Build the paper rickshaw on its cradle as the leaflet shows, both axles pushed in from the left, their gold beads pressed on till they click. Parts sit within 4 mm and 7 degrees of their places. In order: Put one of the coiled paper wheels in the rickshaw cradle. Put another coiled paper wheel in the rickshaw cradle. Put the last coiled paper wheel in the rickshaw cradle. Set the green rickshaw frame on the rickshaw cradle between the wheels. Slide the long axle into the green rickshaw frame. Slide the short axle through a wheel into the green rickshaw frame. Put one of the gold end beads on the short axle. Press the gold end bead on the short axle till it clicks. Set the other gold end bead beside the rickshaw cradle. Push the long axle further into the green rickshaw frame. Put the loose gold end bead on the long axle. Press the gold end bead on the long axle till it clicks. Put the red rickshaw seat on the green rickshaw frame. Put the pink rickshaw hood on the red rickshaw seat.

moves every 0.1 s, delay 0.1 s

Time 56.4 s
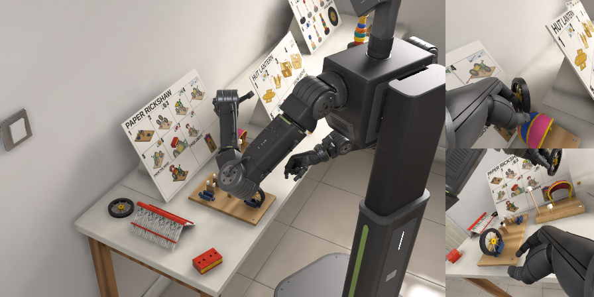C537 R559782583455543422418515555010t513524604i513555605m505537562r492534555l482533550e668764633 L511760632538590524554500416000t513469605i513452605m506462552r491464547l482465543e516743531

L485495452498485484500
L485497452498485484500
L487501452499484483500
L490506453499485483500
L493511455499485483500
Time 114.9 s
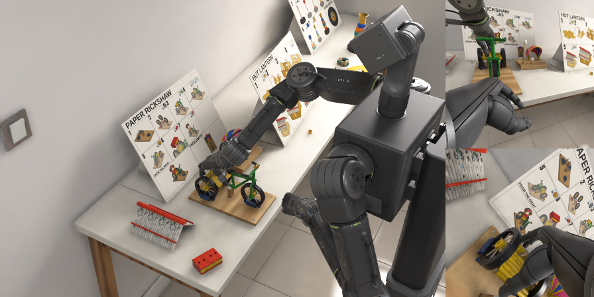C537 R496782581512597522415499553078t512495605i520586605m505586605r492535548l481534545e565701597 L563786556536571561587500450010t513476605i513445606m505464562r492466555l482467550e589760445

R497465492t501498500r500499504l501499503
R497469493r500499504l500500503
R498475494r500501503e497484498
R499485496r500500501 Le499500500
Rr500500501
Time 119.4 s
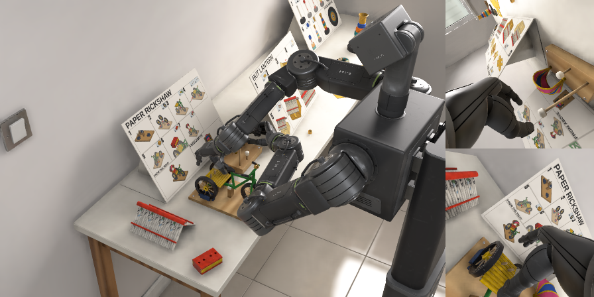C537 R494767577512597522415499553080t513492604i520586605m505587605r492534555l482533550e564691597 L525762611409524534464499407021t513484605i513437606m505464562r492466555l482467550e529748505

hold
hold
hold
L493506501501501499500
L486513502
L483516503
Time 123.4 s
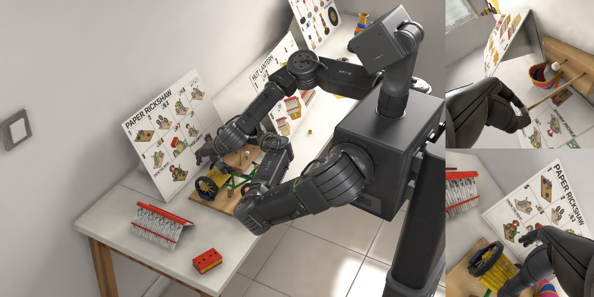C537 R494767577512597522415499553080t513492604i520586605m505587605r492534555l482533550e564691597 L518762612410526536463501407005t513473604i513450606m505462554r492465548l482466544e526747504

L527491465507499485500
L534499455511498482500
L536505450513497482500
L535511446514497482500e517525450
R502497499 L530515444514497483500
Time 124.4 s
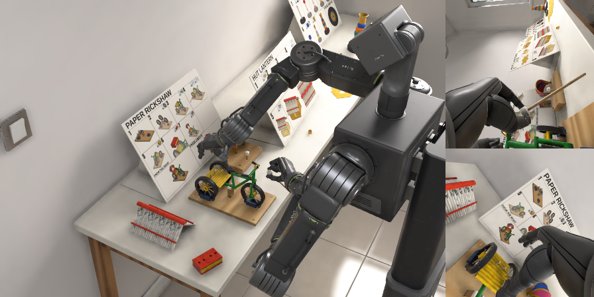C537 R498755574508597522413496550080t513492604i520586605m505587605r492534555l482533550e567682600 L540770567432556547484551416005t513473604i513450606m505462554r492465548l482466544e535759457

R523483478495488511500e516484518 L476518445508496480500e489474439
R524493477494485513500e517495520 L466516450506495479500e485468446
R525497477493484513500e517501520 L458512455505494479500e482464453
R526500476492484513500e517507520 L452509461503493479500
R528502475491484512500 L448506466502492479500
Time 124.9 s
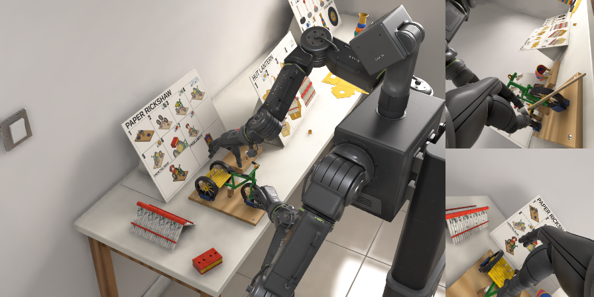C537 R507751565487598514407483533080t513492604i520586605m505587605r492534556l482533550e573678606 L527777546448570550506561421005t513473604i513450606m505462554r492465548l482466544e530748436

R529504475490484511500e521522524 L446503473500491479500
R530506476489485511500e522528523 L444501480499490480500
R531509477487486510500e524530523 L445499487499489481500
R534513477485487508500e525531521 L446499492498488482500
R537518478483489506500e528538519 L449499498498487482500
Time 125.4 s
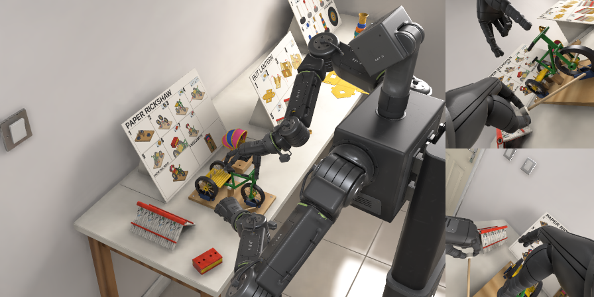C537 R519753553469595492406471515080t513492604i520586605m505587605r492534556l482533550e582687616 L502779535466583544537554425005t513473604i513449606m505462554r492465548l482466544e521733427

R538523479481491504500e531543517 L453501503498486482500
R538528482479495501500e533545514 L457503508499485483500
R537530486478499499500e535545510 L461505512499484484500
R536532490479504497500 L467508517499484485500
R534533493480507495500 L471511519499483486500
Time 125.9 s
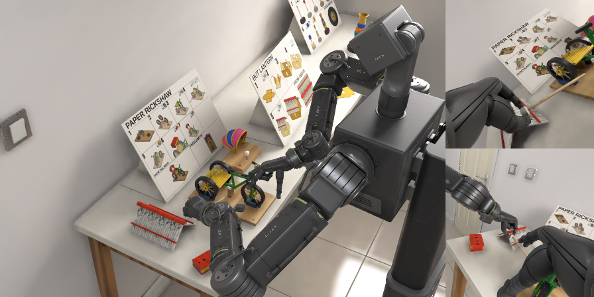C537 R537766544468585459405473517080t513492604i520586605m505587605r492534556l482533550e598710624 L480781538483592536569537438005t513473604i513449606m505462554r492465548l482466544e512730435

R531532495482509494500 L477513520500484487500
R529531497483511494500e533534497 L483513518500486490500
R527530498484513494500e531531495 L490508512500491494500
R525529499485514493500e529528494
R523527500487513494500e526523494 L500500501
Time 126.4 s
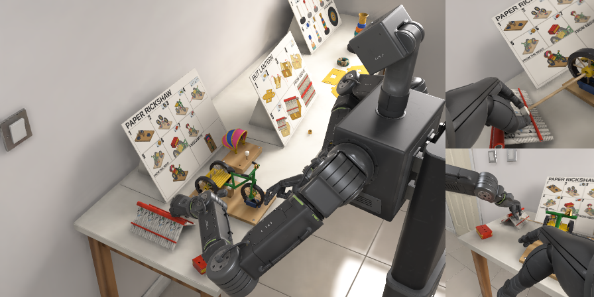C537 R549778542468576444408488537080t513492604i520586605m505587605r492534556l482533550e611723624 L473786545491594534583526451005t513473604i513449606m505462554r492465548l482466544e511735445

R519522500489511495500 L501500499500499500500
R512514500493508497500
R506506500
hold
hold
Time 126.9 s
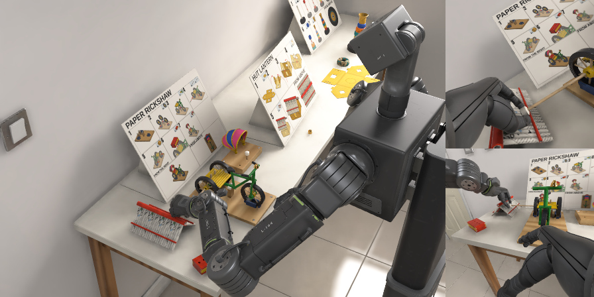C537 R555786542464571439413499550080t513492604i520586605m505587605r492534556l482533550e620731621 L473786545491594533584526452005t513473604i513449606m505462554r492465548l482466544e511736446

hold
L502499501
L503500503
L504500505
L504500505
L504499504
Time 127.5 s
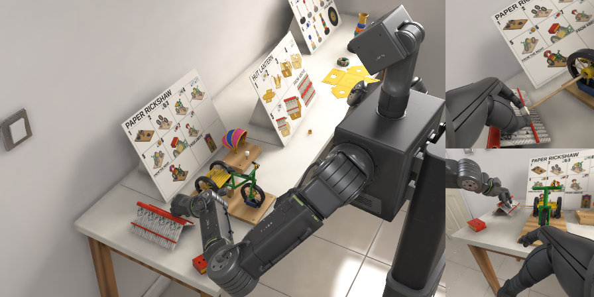C537 R555786542464571439413499550080t513492604i520586605m505587605r492534556l482533550e620731621 L474787546491594533584526452005t513473604i513449606m505462554r492465548l482466544e511737447

hold
hold
hold
L503499503
L505499507
L508499512
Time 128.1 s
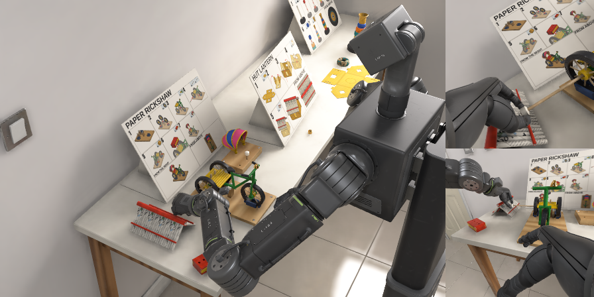C537 R555786542464571439413499550080t513492604i520586605m505587605r492534556l482533550e620731621 L474786547491594534584526452005t513473604i513449606m505462554r492465548l482466544e511737448

L511499517
L515499523e500508520
L518499528
L519500530
L519499530
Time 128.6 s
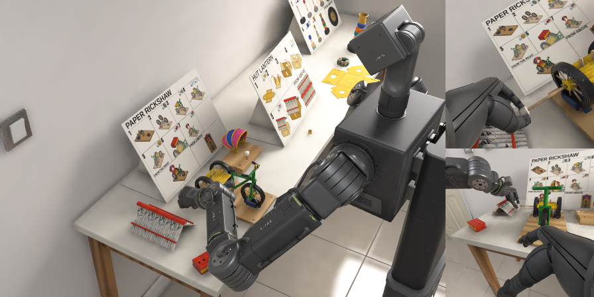C537 R555786542464571439413499550080t513492604i520586605m505587605r492534556l482533550e620731621 L479786556491594533584526452005t513473604i513449606m505462554r492465548l482466544e511741455

L516499525
L513499519
L511499515
L509499512
L506499508
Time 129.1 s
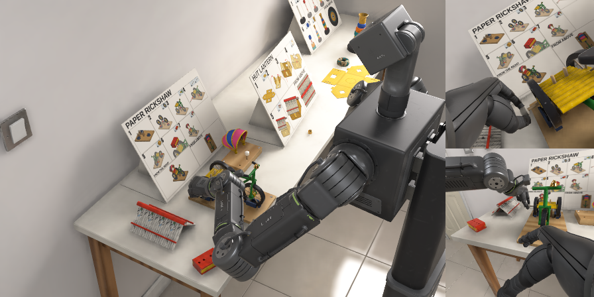C537 R555786542464571439413499550080t513492604i520586605m505587605r492534556l482533550e620731621 L486786567491594533584525452005t513473604i513449606m505462554r492465548l482466544e513745465

hold
hold
hold
L501500499t501494499i501507498
Lt500498500i500502500
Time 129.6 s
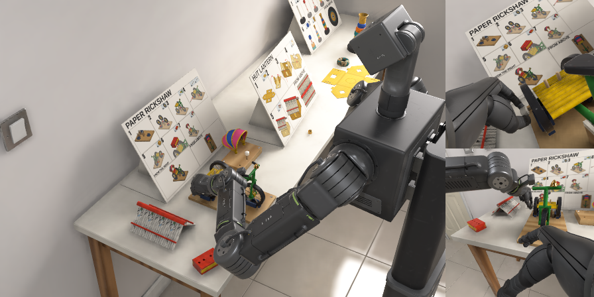C537 R555786542464571439413499550080t513492604i520586605m505587605r492534556l482533550e620731621 L487786569491594533584526452005t513473604i513449606m505462554r492465548l482466544e514746467

L501500500t500501500i500499500
Li500499500
Lt500502499i500498499
Lt500502500i500498500
Lt500506500i499493500m500500501r500500501l500500501
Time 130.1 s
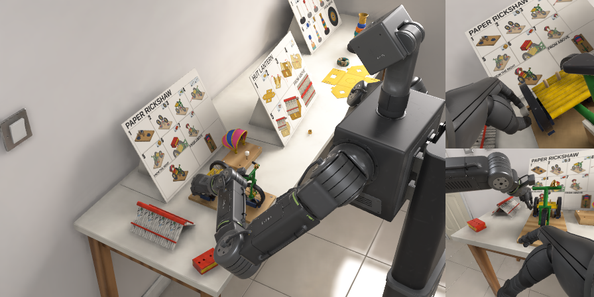C537 R555786542464571439413499550080t513492604i520586605m505587605r492534556l482533550e620731621 L487787569491594533584526452008t513475604i513448606m505462554r492465548l482466544e514746467

L501498499t500509500i500490500m500502503r500500503l500500502
L501492496t500507500m500500503l500501503
L502485494i500496500m500500502r500500503e493493494
L502482493t500501500i500499500m500500505l500500502
L502483493r500500502l500500501
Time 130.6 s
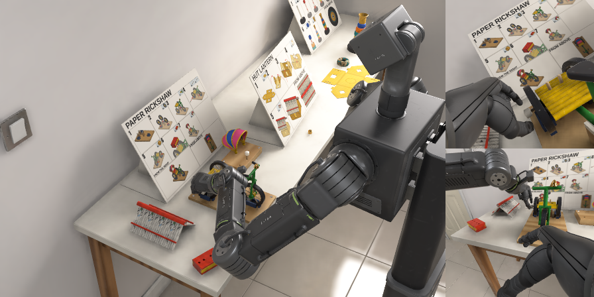C537 R555786542464571439413499550080t513492604i520586605m505587605r492534556l482533550e620731621 L487783568490594534584526452021t513484605i513438606m505463557r492465552l482466547e513745466

L501489495m500500504l500500501
Lr500500502l500500501
Ll500500501
Lr500501501
Ll501500501
L501497500500501501500t500501500i500499500r500501501
L501487506498504502500
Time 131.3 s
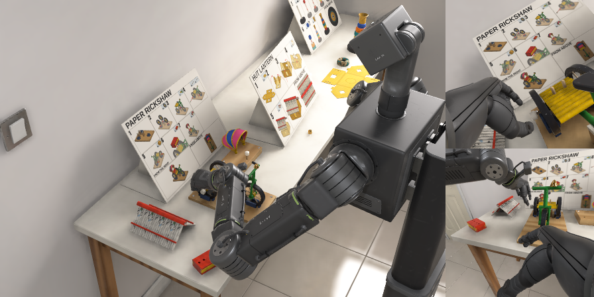C537 R555786542464571439413499550080t513492604i520586605m505587605r492534556l482533550e620731621 L488780567491594533584526452021t513484605i513438606m505463562r492465555l482466549e511743464

L501475513495508503500l500501501
L506468522492513505500
L512469530491516506500
L519477535491517508500
L524485538491517508500e494487540
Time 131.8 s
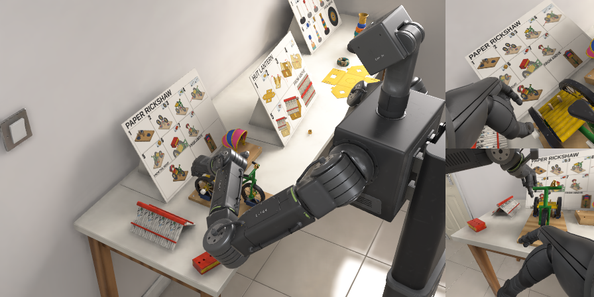C537 R554786542464571439413499550080t513492604i520586605m505587605r492534556l482533550e620731621 L490769575489596526573525436022t513484604i513437606m505463562r492466555l482467550e506738475

L527493539491517509500e498488542
L530498539491517509500
L531503538491517510500
L532505536491517510500
L532507535491517510500
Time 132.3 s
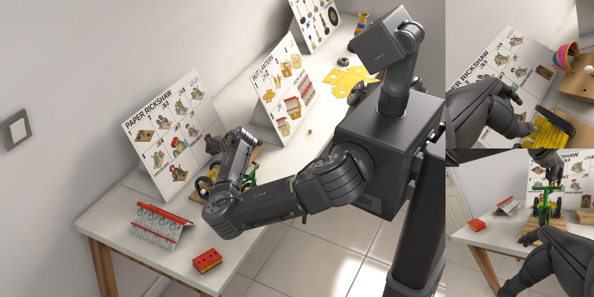C537 R555786542464571439413499550080t513492604i520586605m505587605r492534556l482533550e620731621 L502768593480597515549523416022t513484605i513437606m505463562r492466555l482467550e508734494

L532508534492517510500
L531509532492517511500e514491538
L530509531492517511500e515489536
L529509529492517511500
L528509527492516511500
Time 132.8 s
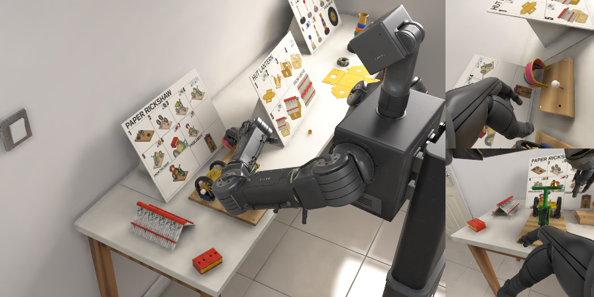C537 R555786542464571439413499550080t513492604i520586605m505587605r492534556l482533550e620731621 L515772609467594508521516404022t513485605i513437606m505463562r492466555l482467550e514730512

L526508524492516511500
L525507522492516511500
L522505520492516510500
L519504517493514510500
L512502510495509506500
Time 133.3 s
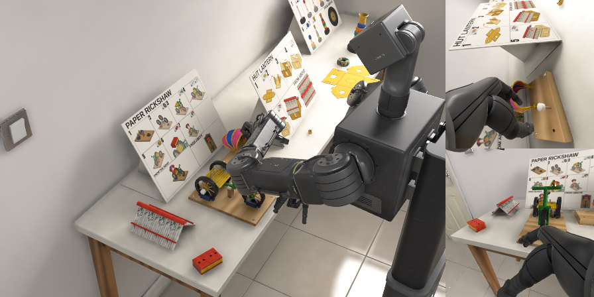C537 R555786542464571439413499550080t513492604i520586605m505587605r492534556l482533550e620731621 L526776620453588505494503400022t513485604i513437606m505463562r492466555l482467550e523726524

L506500503498504503500
hold
hold
hold
hold
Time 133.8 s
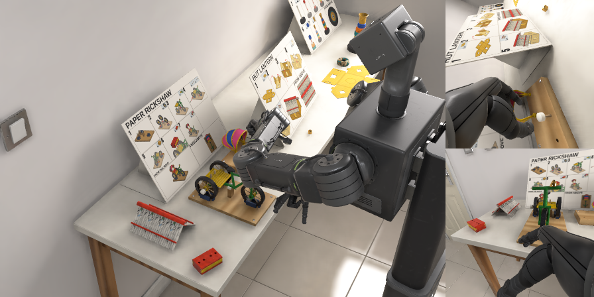C537 R555786542464571439413499550080t513492604i520586605m505587605r492534556l482533550e620731621 L528776622450586505489500401022t513485604i513437606m505463562r492466555l482467550e525725526

hold
hold
L500499498
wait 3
L497507498
L494515498
L492521498
L493521498
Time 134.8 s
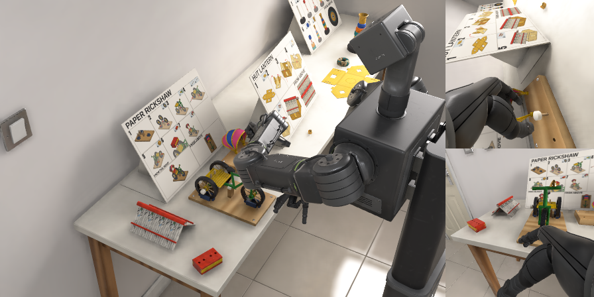C537 R555786542464571439413499550080t513492604i520586605m505587605r492534556l482533550e620731621 L526780622450586505489500401022t513485605i513437606m505463562r492466555l482467550e525726526

L494518499
L496513499
L498507499
hold
hold
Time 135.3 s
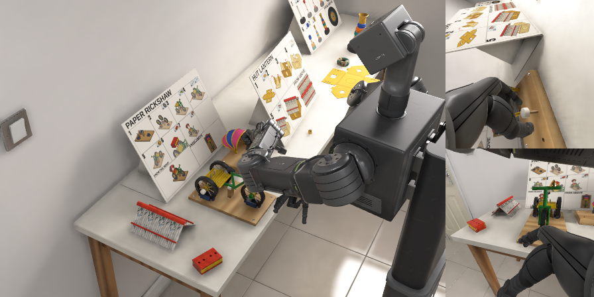C537 R555786542464571439413499550080t513492604i520586605m505587605r492534556l482533550e620731621 L524787622450586505489500401022t513485605i513437606m505463562r492466555l482467550e528729526

hold
Lt500495500i500506500
hold
Lt500495500i500506500
Lt500496500i500506500
Lt500496500i500506500
Lt500496500i500506500
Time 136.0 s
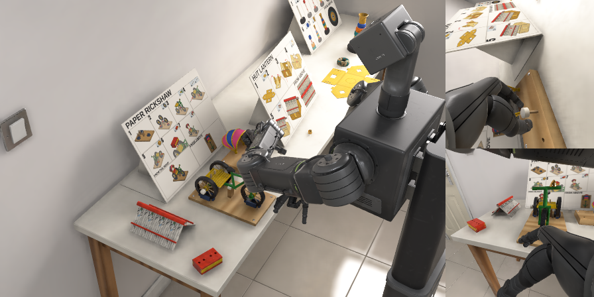C537 R555786542464571439413499550080t513492604i520586605m505587605r492534556l482533550e620731621 L524787622450586505489500401012t513479605i513445606m505463562r492466555l482467550e528729526

Lt500496500i501507500
Lt500496500i501507500
Li501504500
Lt500495499i500506498
Lt500492497i501509496m500500497r500500497l501500498
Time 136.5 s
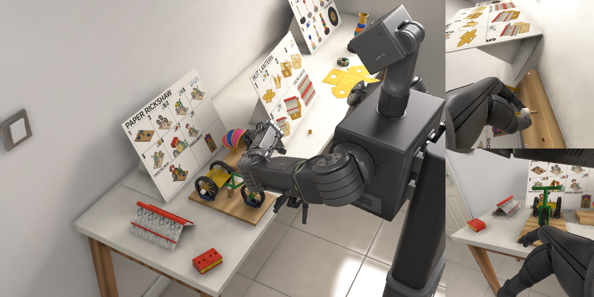C537 R555786542464571439413499550080t513492604i520586605m505587605r492534556l482533550e620731621 L524787622450586506489500401006t513476605i513450607m505463562r492466555l482467550e528729526

hold
Lt501489497i502510497
Lm500500497r500500498l500500498
Lt501490498r500500498
hold
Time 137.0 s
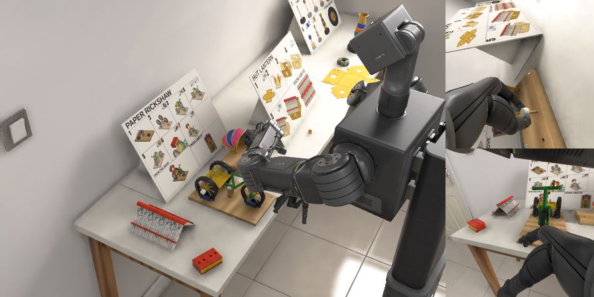C537 R555786542464571439413499550080t513492604i520586605m505587605r492534556l482533550e620731621 L524787622450586506489500401005t513474604i514451606m505463558r492466552l482467547e528729526

Lm500500497r500500498l501499498
hold
hold
Lm500500499r500499498l500499499
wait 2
L500497498
L500494498
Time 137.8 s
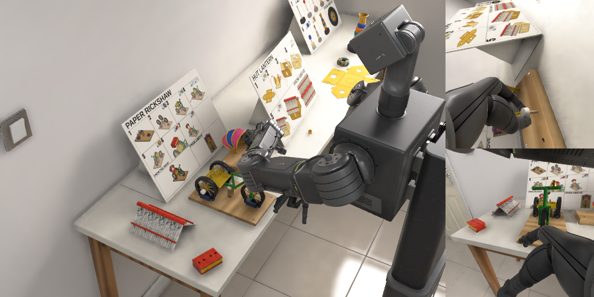C537 R555786542464571439413499550080t513492604i520586605m505587605r492534556l482533550e620731621 L524787622450586506489500401005t513474605i514451606m506463555r492465549l482466544e528729526

L500488499e495493501
L501482498e492490501
L500478496501499497500
L499477493501498493500
L497478487502496487500
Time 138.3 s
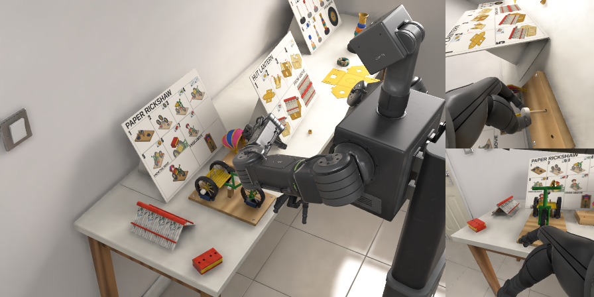C537 R555786542464571439413499550080t513492604i520586605m505587605r492534556l482533550e620731621 L524780621452587506489501401005t513474605i514451606m506463555r492465549l482466544e525726525

L498479482503494483500
L499479476504493480500
L502478472504492479500
L503475468504492479500
L505474464503492479500
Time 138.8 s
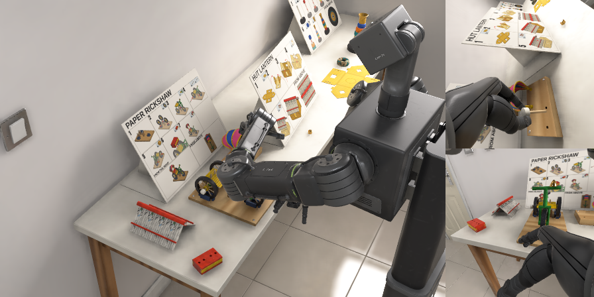C537 R555786542464571439413499550080t513492604i520586605m505587605r492534556l482533550e620731621 L525769611480598508502509400005t513474605i514451606m506463555r492465549l482466544e513727512

L505472460503492479500
L505472456503491479500e479504458
L504471451503491479500
L503471447503491479500
L501473443502491478500
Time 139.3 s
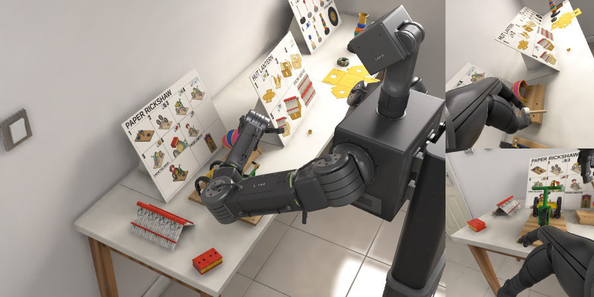C537 R555786542464571439413499550080t513492604i520586605m505587605r492534556l482533550e620731621 L528757591510599514519512403005t513474605i514451606m506463555r492465549l482466544e504729492

L498476441502491478500
L495482440501491479500
L492489440501490479500
L489498443501489480500
L486507447501488480500
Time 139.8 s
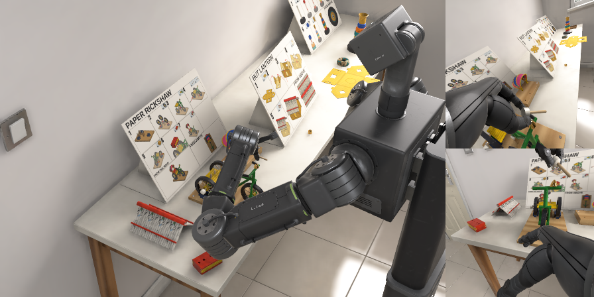C537 R555786542464571439413499550080t513492604i520586605m505587605r492534556l482533550e620731621 L527749565538590522537506407005t513474605i514451606m506463555r492465549l482466544e502730462

L484518453501487481500
L483527460501486482500e514491444
L484536468502485483500
L485541476502484484500
L488545484502483485500
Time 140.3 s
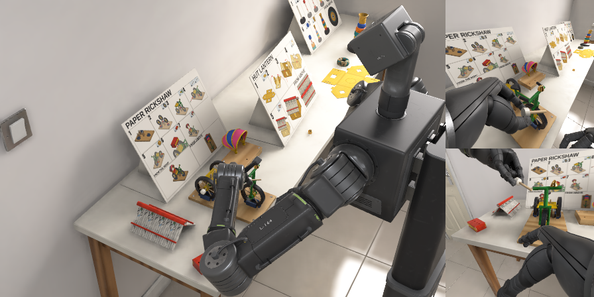C537 R555786542464571439413499550080t513492604i520586605m505587605r492534556l482533550e620731621 L520761548555575535557496418005t513474605i514451606m506463555r492465549l482466544e509728438

L491547490503483486500
L493546496503483487500
L495543500504482487500
L498537504504482487500
L501532506504482487500
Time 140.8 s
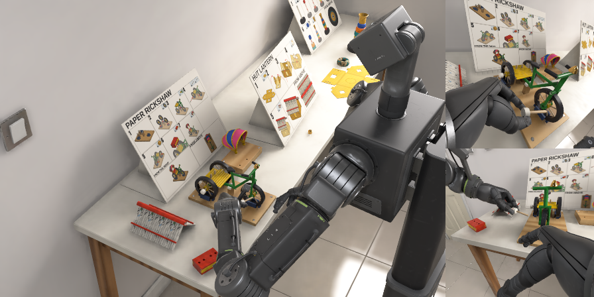C537 R554786542464571439413499550080t513492604i520586605m505587605r492534556l482533550e620731621 L516781547558560555575485436005t513474605i514451606m506463555r492465549l482466544e518737435

L504523508503482487500t502491498r500499499l500500499
L505515509502483487500
L504507506502488491500
hold
L501500501
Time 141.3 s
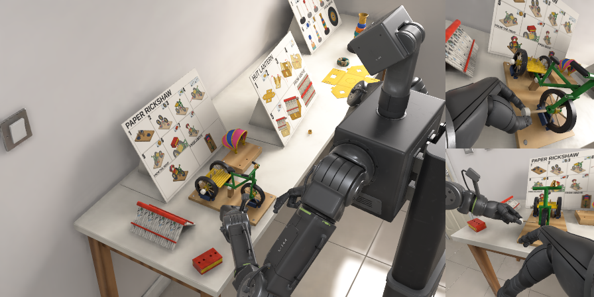C537 R555786542464571439413499550080t513492604i520586605m505587605r492534556l482533550e620731621 L518787550555548569584474452005t514475605i514451606m506463555r492464548l482466544e527746436

hold
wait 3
L501499500
L502499501
hold
hold
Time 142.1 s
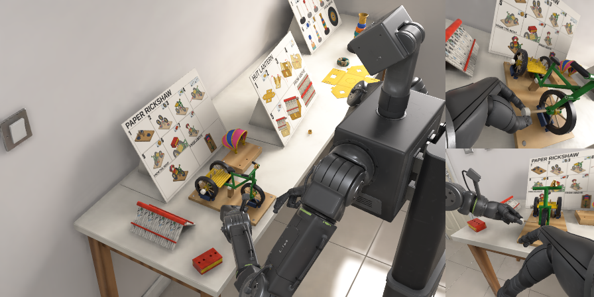C537 R555786542464571439413499550080t513492604i520586605m505587605r492534556l482533550e620731621 L518787551554548569584474452005t514475605i514451606m506463555r492464548l482466543e528747437

L501499500
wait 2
L502499503500501500500
L503499505500502500500
L503499507
L503500506
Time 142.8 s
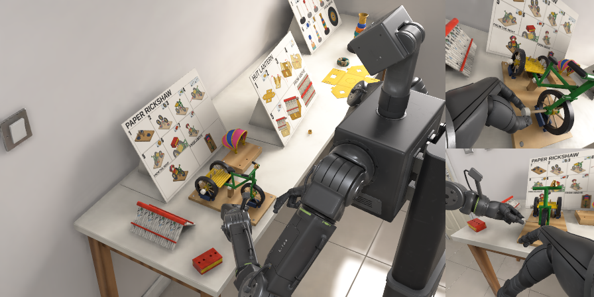C537 R555786542464571439413499550080t513492604i520586605m505587605r492534556l482533550e620731621 L518787552555548568583474451005t514475605i514451606m506463555r492464548l482466543e528748438

L503500504
hold
L501499500
hold
Lt500491498
